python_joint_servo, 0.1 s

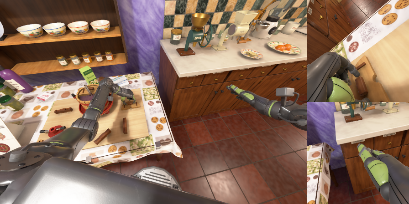R joints 67 83 -76 120 -99 30 -121, 460 -241 285, 7 67 -74, 99 -10 1, 28, tips 55 104 74, 26 141 100, 5 154 102, -18 145 97, -40 123 85. L joints 35 23 -4 58 57 -83 -76, 543 298 43, 1 0 -100, -42 91 0, 30, tips 15 -15 124, 15 -78 126, 6 -44 74, -10 -40 66, -21 -39 60. Torso joints 446. Base. Camera 97 16 674, 61 14 -78, 22 -98 0
right.servo_j([1.171, 1.449, -1.318, 2.101, -1.733, 0.528, -2.105])
right.gripper.move(0.028)
right.move_thumb(0.055, 0.104, 0.074)
right.move_index(0.026, 0.141, 0.100)
right.move_middle(0.005, 0.154, 0.102)
right.move_ring(-0.018, 0.145, 0.097)
right.move_little(-0.040, 0.123, 0.085)
left.servo_j([0.602, 0.410, -0.062, 1.008, 1.000, -1.451, -1.330])
left.gripper.move(0.030)
left.move_thumb(0.015, -0.015, 0.124)
left.move_index(0.015, -0.078, 0.126)
left.move_middle(0.006, -0.044, 0.074)
left.move_ring(-0.010, -0.040, 0.066)
left.move_little(-0.021, -0.039, 0.060)
torso.move(0.446)
base.move(0.000, 0.000, 0.000)

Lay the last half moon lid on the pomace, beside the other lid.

right.move_index(0.026, 0.144, 0.096)
right.move_ring(-0.018, 0.144, 0.098)
left.gripper.move(0.025)
left.move_thumb(0.015, -0.020, 0.124)
left.move_index(0.015, -0.073, 0.126)
